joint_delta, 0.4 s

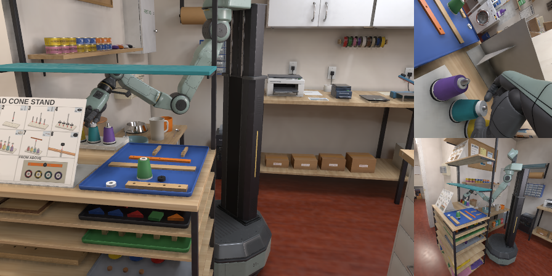R joints 14 25 100 22 -86 -64, 716 -81 955, 31 -28 -91, 67 74 1, 24, tips 22 27 129, 22 86 131, 8 53 86, -13 49 77. Torso joints 647. Base. Camera 1096 1293 1327, -57 -76 -31, -80 60 0

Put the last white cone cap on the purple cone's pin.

R499499509500495506500t500500500i500501500m500499503r500500503 B500500500
